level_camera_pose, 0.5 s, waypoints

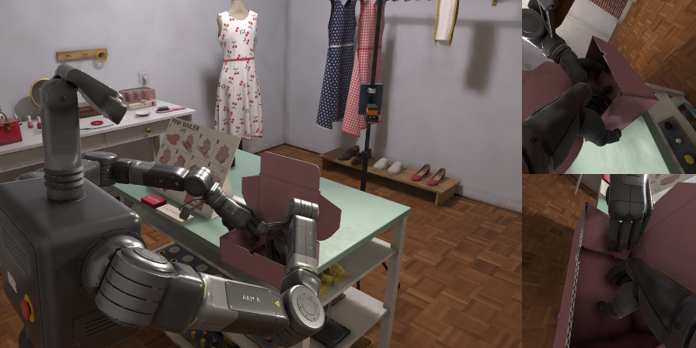R 46 698 1069, 1 100 0, -43 1 90, 47, tips 15 16 124, 21 77 125, 4 79 125, -13 78 121, -27 80 110. L -50 669 1150, 29 89 34, -78 1 63, 52, tips 15 -13 124, 21 -82 125, 4 -76 125, -12 -75 122, -27 -83 111. Base. Camera 1516, 0 37 93, 100 0 0
R511675517501600500457501590047t500500500i500500500m500500500r500500500l500500500 L487667538529589534422501563052t500500500i500500500m500500500r500500500l500500500 B500500500

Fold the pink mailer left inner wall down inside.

R512678516502600495457505590048i501503501m500500501 L486671539509592537424483563035t501490500i500508500m500504500r500504500l500510498
